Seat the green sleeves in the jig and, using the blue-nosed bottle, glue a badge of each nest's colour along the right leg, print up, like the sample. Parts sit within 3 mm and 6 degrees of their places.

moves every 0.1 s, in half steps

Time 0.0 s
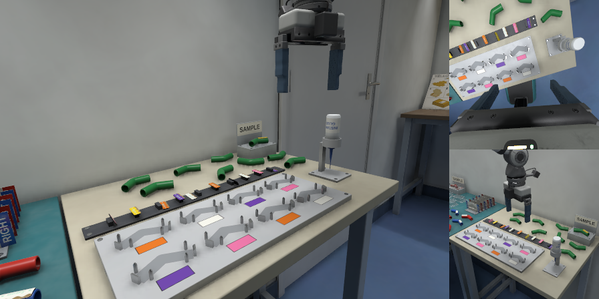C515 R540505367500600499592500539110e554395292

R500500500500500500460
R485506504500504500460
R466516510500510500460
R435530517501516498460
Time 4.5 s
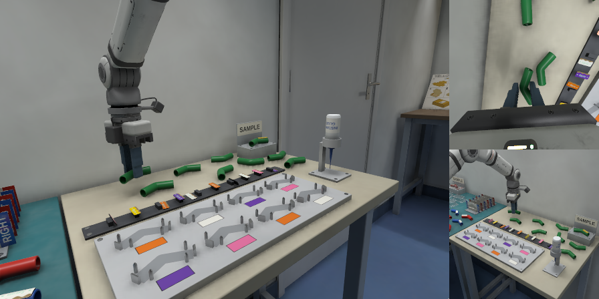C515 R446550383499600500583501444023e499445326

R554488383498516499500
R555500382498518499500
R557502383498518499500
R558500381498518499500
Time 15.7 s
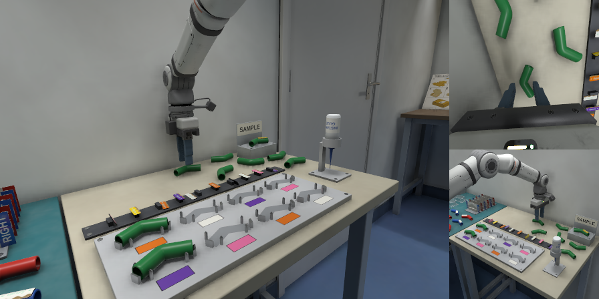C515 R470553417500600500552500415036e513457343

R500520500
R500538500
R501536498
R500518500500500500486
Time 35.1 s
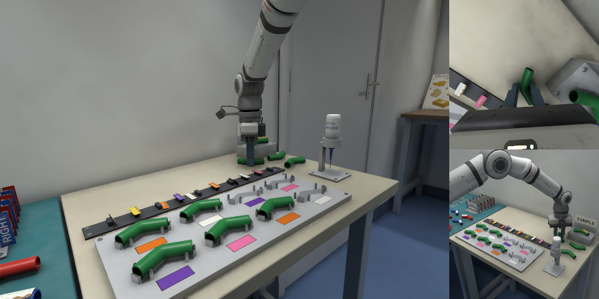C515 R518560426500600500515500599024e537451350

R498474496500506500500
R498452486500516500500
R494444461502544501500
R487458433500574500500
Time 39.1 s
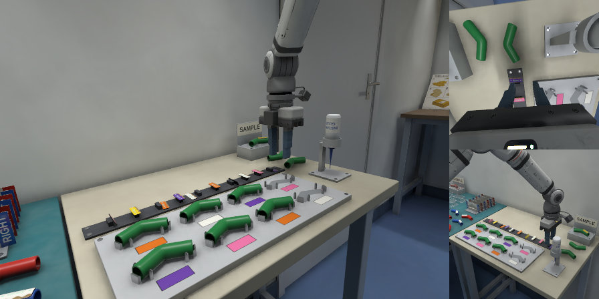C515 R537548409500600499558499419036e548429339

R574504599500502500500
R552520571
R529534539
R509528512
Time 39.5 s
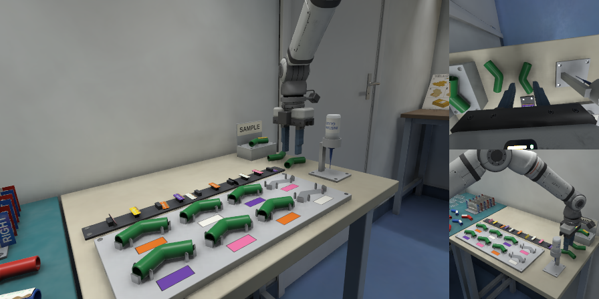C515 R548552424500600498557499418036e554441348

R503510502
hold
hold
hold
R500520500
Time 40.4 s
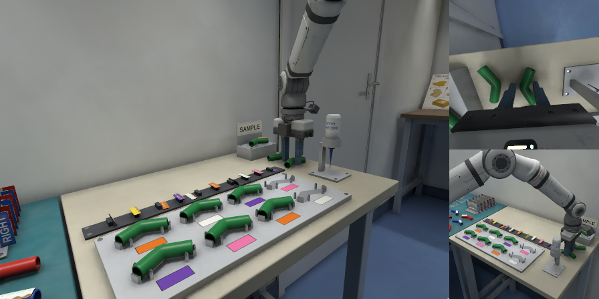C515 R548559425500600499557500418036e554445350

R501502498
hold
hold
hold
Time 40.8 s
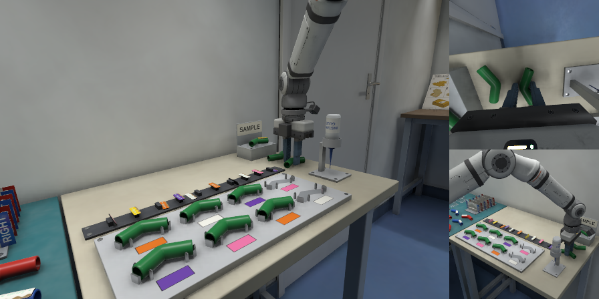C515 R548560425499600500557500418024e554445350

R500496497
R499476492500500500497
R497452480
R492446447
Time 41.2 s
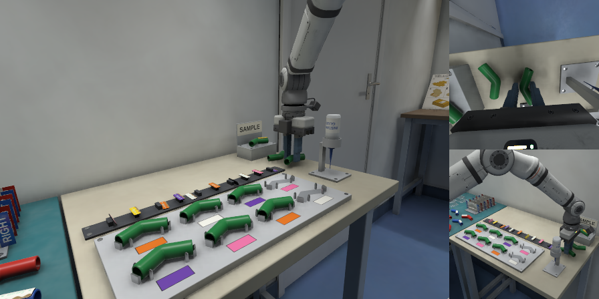C515 R548557424499600500557500418023e554441348

R486456411
R484476384498498499500
R481490374
R482500370498498499500
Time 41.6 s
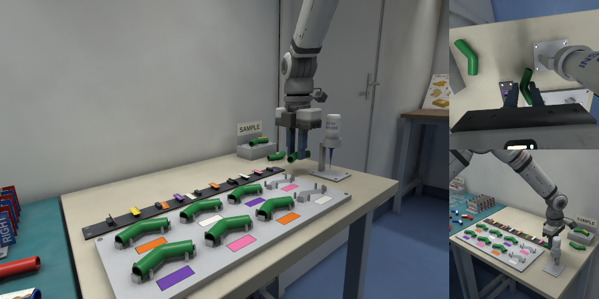C515 R545549402500600500558500419023e552425336

R482500370500498500500
R480500371
R481502377500498500500
R486510401
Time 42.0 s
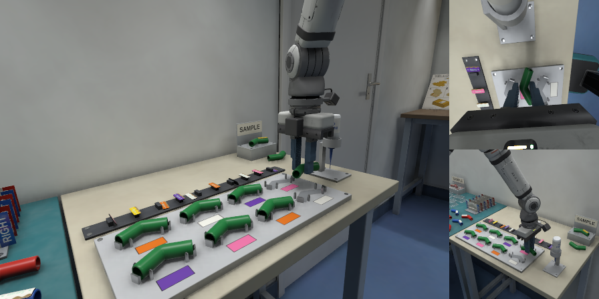C515 R542550376500600500559500419022e550414325

R491518428
R496520465497498500500
R498520489
R500520500
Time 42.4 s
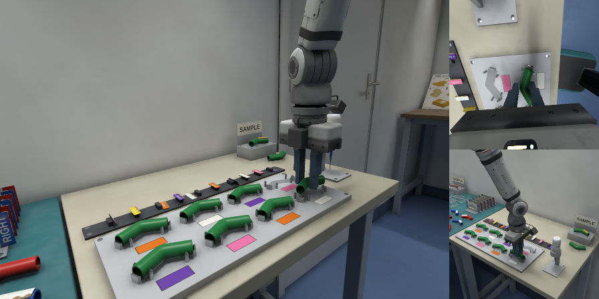C515 R541553366500600500560500420022e549412323

R500520500
R500516500
R500510500
hold
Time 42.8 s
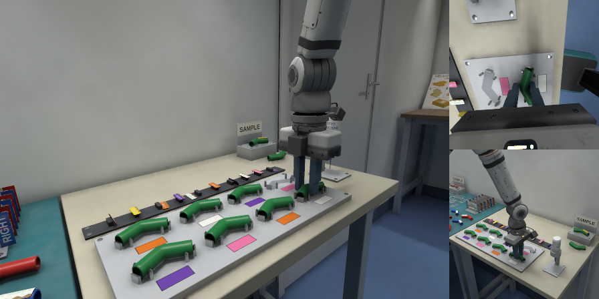C515 R541556366500600499560500420023e548414325

hold
R500500500
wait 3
R500500500500500500513
hold
hold
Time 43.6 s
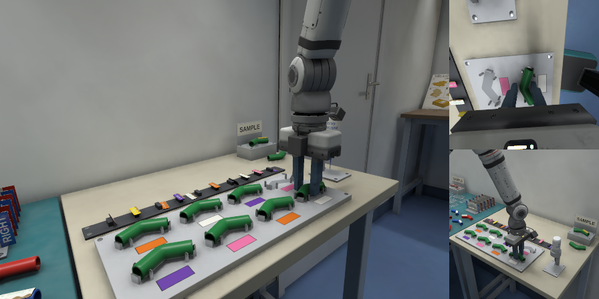C515 R541556366500600499560499420032e548415325

hold
R500488500
R500464503
R501450523
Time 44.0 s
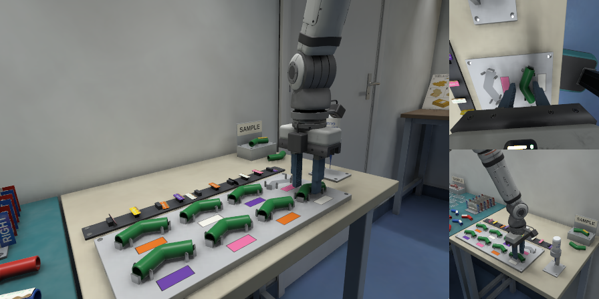C515 R541554367500600499560499420035e549413324

R502460568500498500500
R503480611
R505496635500496500500
R505498638
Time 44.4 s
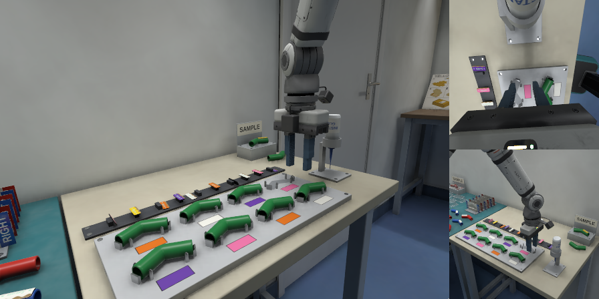C515 R541548386500600499561499421035e550417328

R505498638500496500500
R505500638500496500500
R505502638503494500500
R504500637503494500500
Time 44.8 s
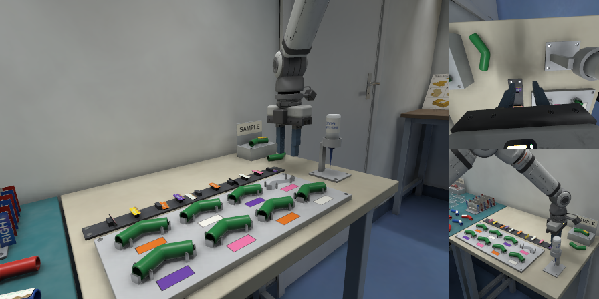C515 R542548414500600499564499423035e551432342

R505500635
R505508618500496500500
R503526577
R500534537
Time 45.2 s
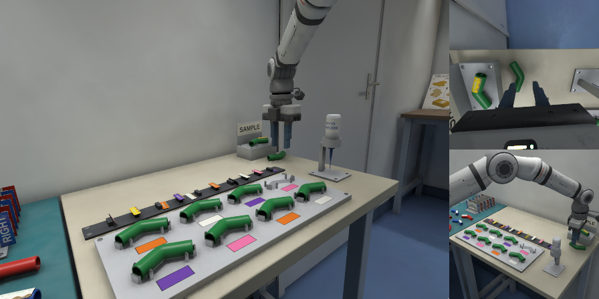C515 R542550437500600498566499425035e551453353

R501522513
hold
hold
R498500499
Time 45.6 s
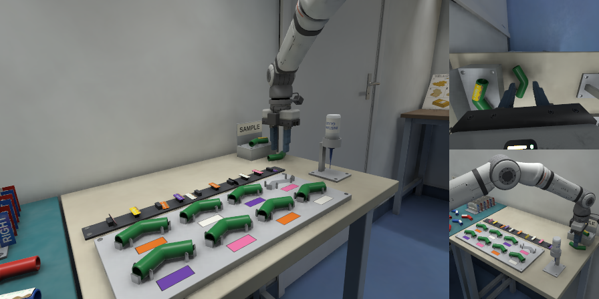C515 R542553438500600499566499425035e551456354

hold
R500500500
R500506500
R502526501
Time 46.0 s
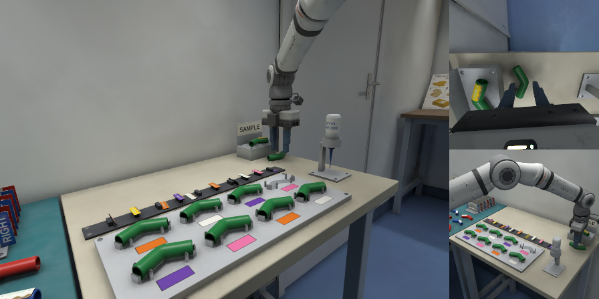C515 R542554438500600499566499425035e551456354

R502540501
R502534501
R500514500502502501486
hold
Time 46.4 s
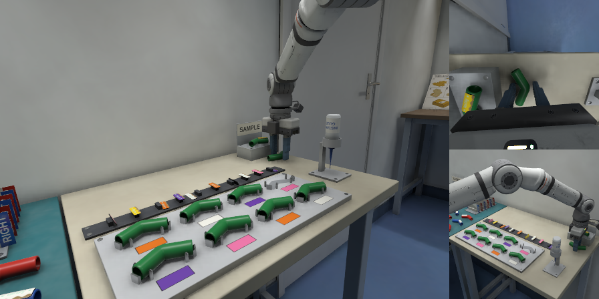C515 R542560438500600500565500424035e551460356

R500500500500500500500
R500500500
hold
hold
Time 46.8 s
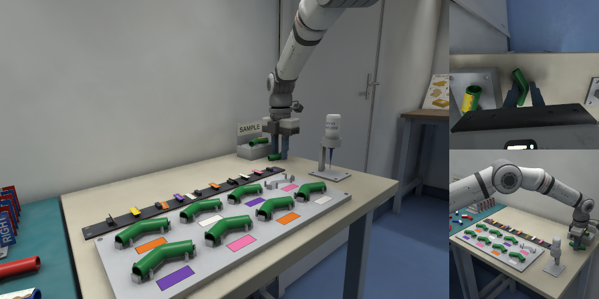C515 R542560438500600499566500425024e551460356

R500492497500498500500
R499468494500492500500
R496448485500476500500
R490446466500446500500
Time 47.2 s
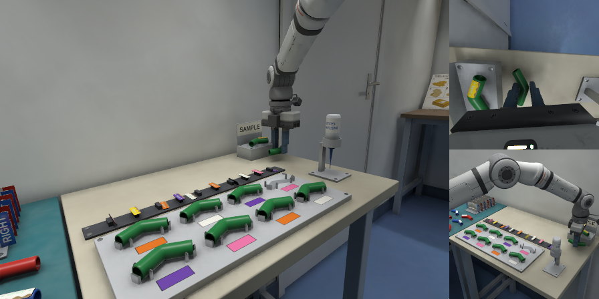C515 R542553436500600499574500433023e551455354

R486462448500418500500
R482480440500404500500
R482494437500400500500
R483500435500398500500
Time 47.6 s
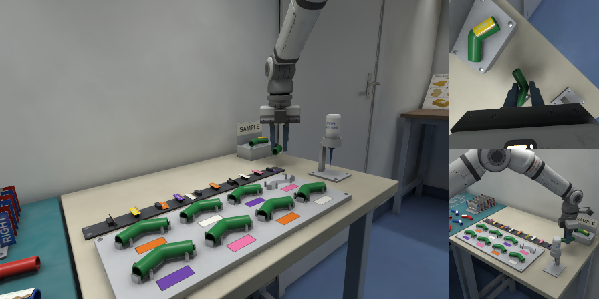C515 R539550424500600500600500493023e549442347

R485500437500396500500
R485498437498396499500
R483500435498398499500
R482500437500398500500
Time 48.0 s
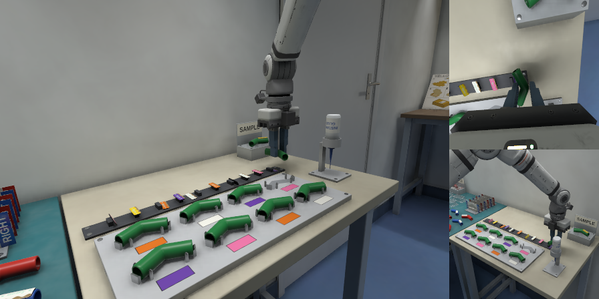C515 R535550411500600500580500560023e547432341

R483500435500398500500
R485498437500398500500
R483500435498398499500
R483500435498398499500
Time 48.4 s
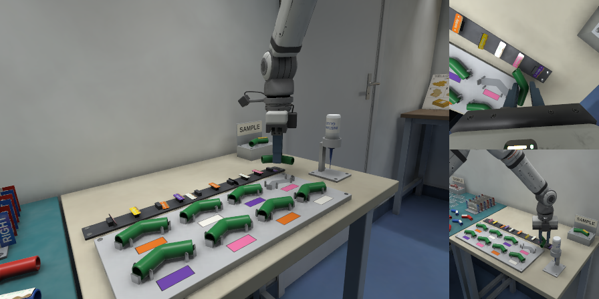C515 R532550398500600500520500598023e545425335

R483500435500398500500
R483500438500398500500
R485504442500406500500
R487512453500424500500
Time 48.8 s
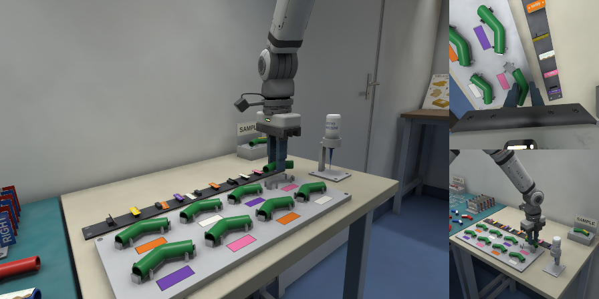C515 R529550387500600500461500592023e543419330

R491518468497448500500
R496520485497474500500
R499520494500492500500
R501520498
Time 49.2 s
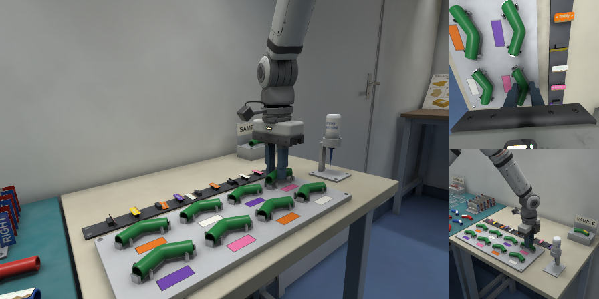C515 R528554383500600500440500580023e542420330

R500518500
R500514500
R500508503
hold
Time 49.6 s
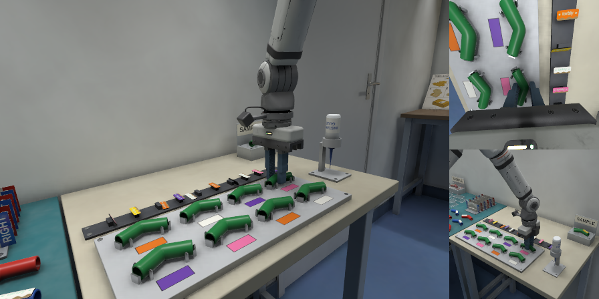C515 R528556383500600500440500580023e542421331

hold
R500500500
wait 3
R500500500500500500513
hold
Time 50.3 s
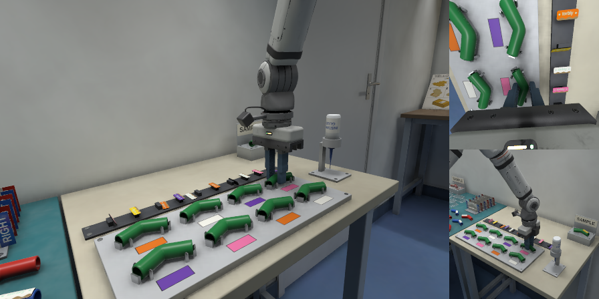C515 R528556383500600500440500580023e542421331

hold
hold
R502494501
R512470504
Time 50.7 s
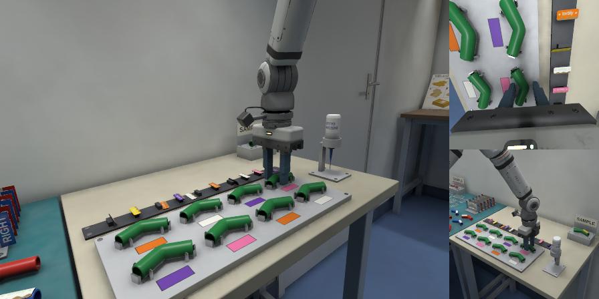C515 R528556383500600500440500580036e542421331

R528446509500500500510
R563430519
R592428530
R610432536
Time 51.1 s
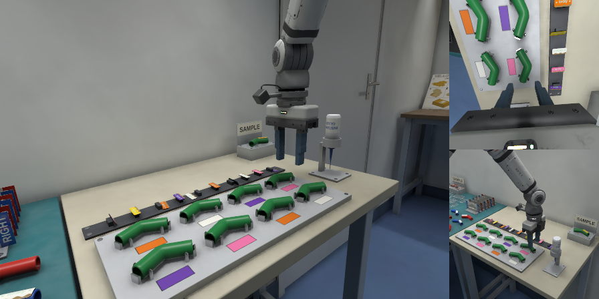C515 R539544387500600500440500580046e550415326

R610440533
R589454528
R563468519
R530484510
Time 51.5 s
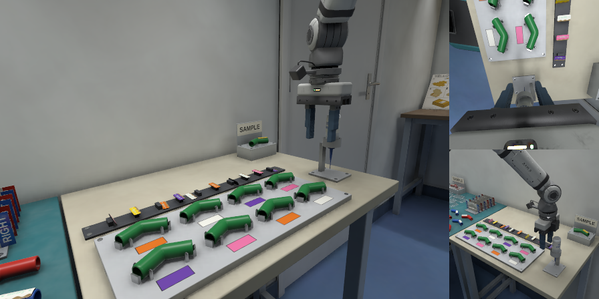C515 R556535392499600500440500580046e559413324

R509494504
hold
hold
R503500500
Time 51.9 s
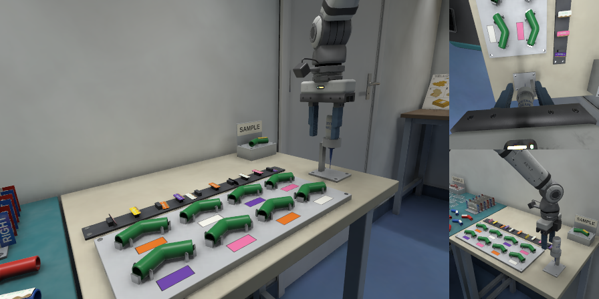C515 R559533393500600500440500580046e560412324

R516500512
R531500523
R535500526
R531500523
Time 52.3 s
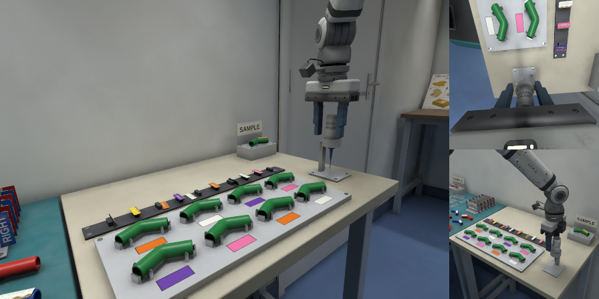C515 R564534397500600499440500580046e562414326

R521498515
R511500508500500500484
R503500502
hold
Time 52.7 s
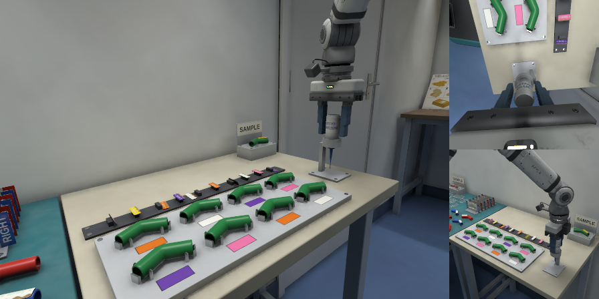C515 R566534399500600499440500580041e563415327

hold
hold
hold
R500494500
R500472500
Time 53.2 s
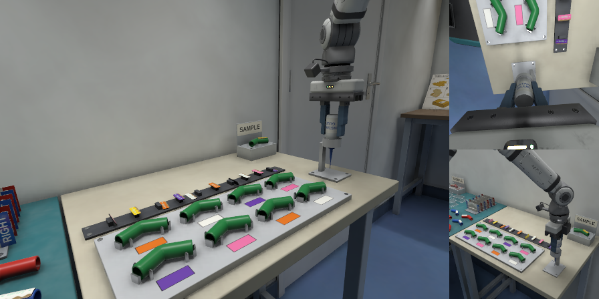C515 R566533399500600499440500580031e563415327

R500444500
R500412500
R497398498
R477408488
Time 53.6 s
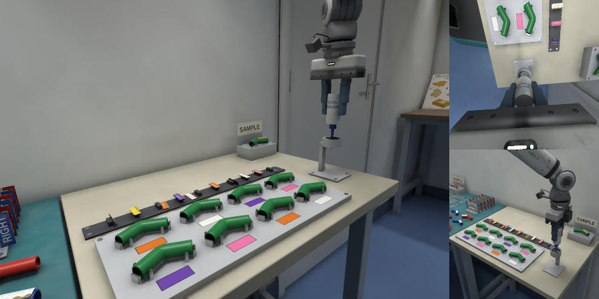C515 R566518399500600500440500580031e563410320

R451434472
R422474457
R406504448
R395528443
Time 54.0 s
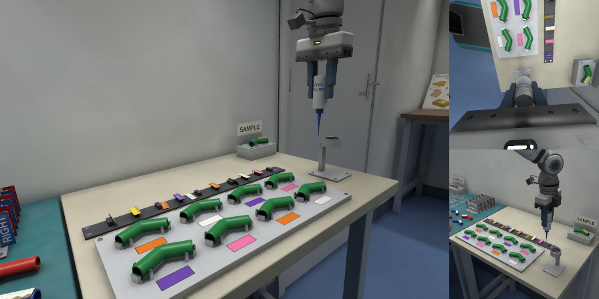C515 R553511391500600500440500580031e557404312

R391536439
R389540438
R391540439
R392540441
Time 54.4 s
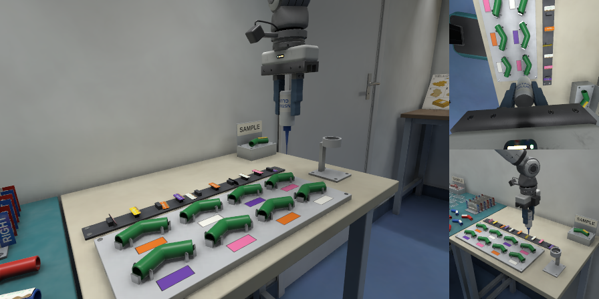C515 R531519379500600500440500580031e548402308

R395540443
R417538454
R444534468
R473520485
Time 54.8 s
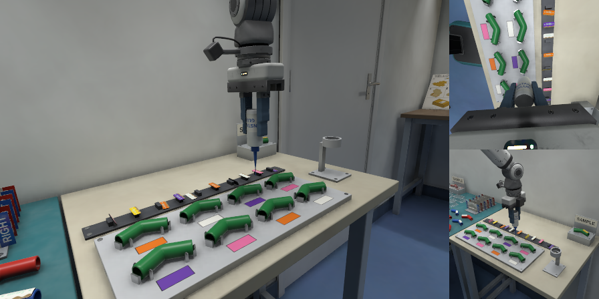C515 R514526370501600500440501580031e540404307

hold
hold
hold
hold
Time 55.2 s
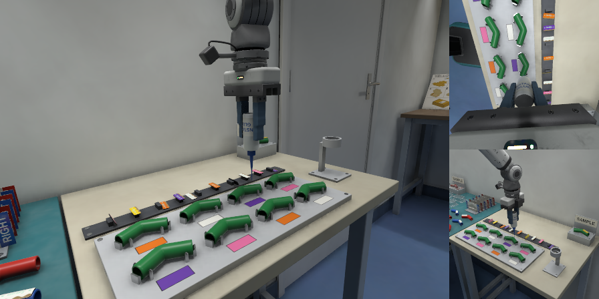C515 R513527369500600500440500580031e539404308

R500508500
R500516500
R500516500
R500504500
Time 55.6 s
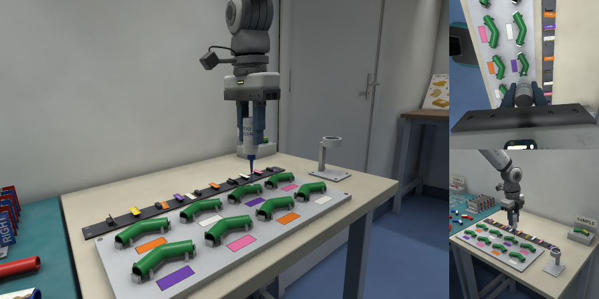C515 R512530369500600499440500580031e539405309

R502490497
R506484492
R519488474
R533494455
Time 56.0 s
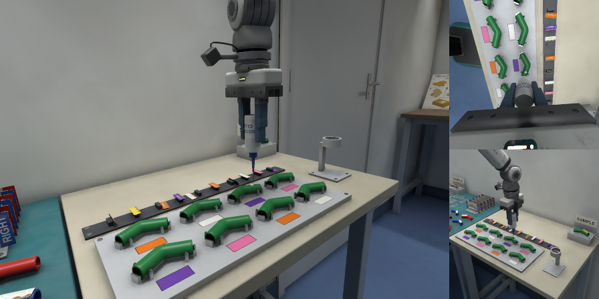C515 R514528367500600500440500580031e540403307

R544496440
R545498439
R539500447
R530502460
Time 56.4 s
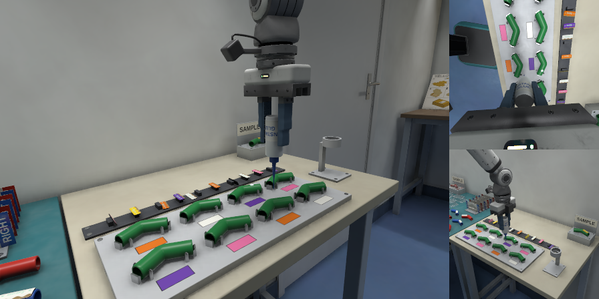C515 R522527357500600500440500580031e545398299

R517508477
R506514492
R501512498
R500504500
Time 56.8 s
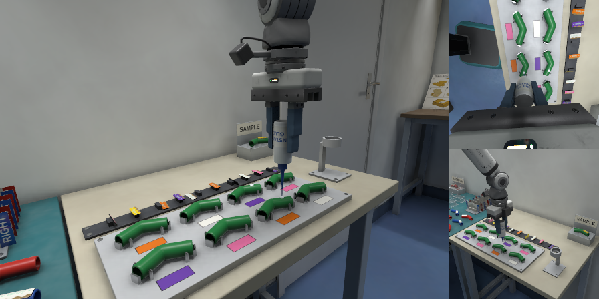C515 R525530353500600499440500580031e546398298

R502492501
R510484507
R535486526
R563494546
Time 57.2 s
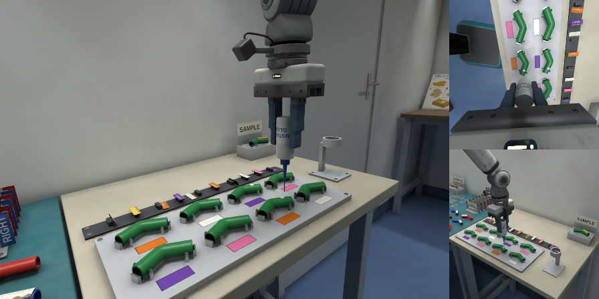C515 R527527354500600500440500580031e547398298

R581500562
R584500562
R569498548
R548500533
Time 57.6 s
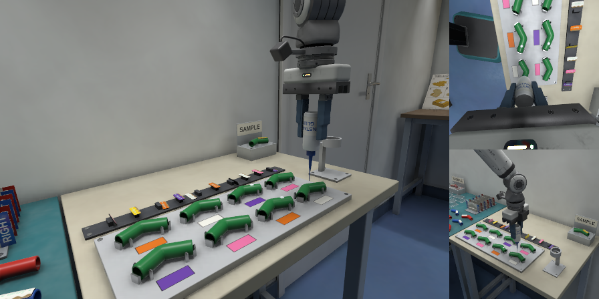C515 R543527366499600499440500580031e553400304

R523508517
R508514506
R500512500
R500504500
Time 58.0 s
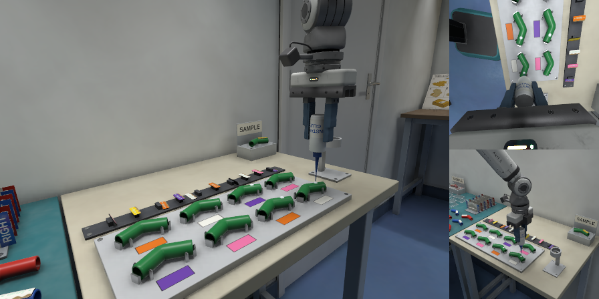C515 R546529368500600499440500580031e554401307

R498492503
R494484508
R479486525
R465494544
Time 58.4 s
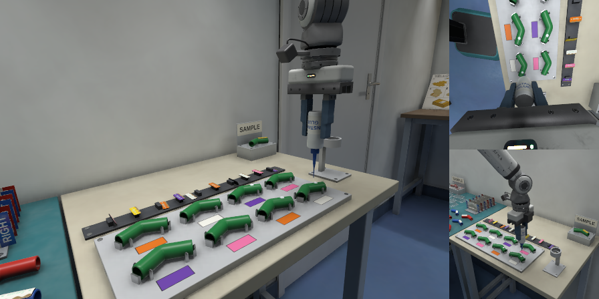C515 R545528369500600500440500580031e553401307

R456500560
R455500561
R462498552
R470500540
